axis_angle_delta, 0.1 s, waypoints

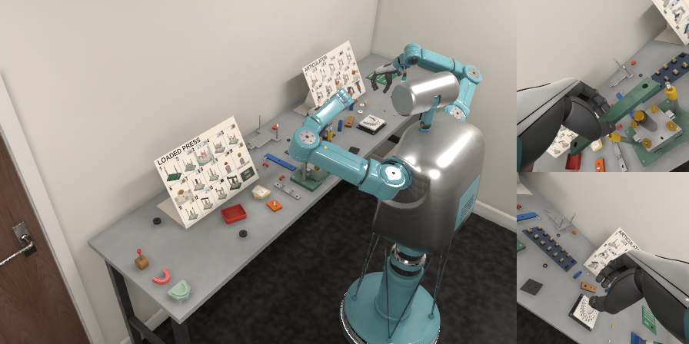R 427 -352 296, 0 0 -100, 100 0 0, 28, tips 15 25 124, 23 69 125, 7 68 126. L 480 61 265, 2 0 -100, -100 -1 -2, 20, tips 15 -30 124, 24 -65 125, 6 -65 125. Base. Camera -391 1417 1388, 50 -58 -64, -75 -66 0

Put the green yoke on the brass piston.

right position: 0.0 0.1 0.0; gripper: 2.8; thumb: 0.0 0.0 0.0; index: 0.1 0.0 0.0; middle: 0.0 0.0 0.0
left position: 0.3 -2.3 -0.6; rotation: -0.26 -0.09 -0.96 1.6; gripper: 0.6; thumb: 0.3 -2.9 -1.2; index: -0.2 1.5 -0.5; middle: -0.1 1.4 -0.6
base: 0.0 0.0 0.0
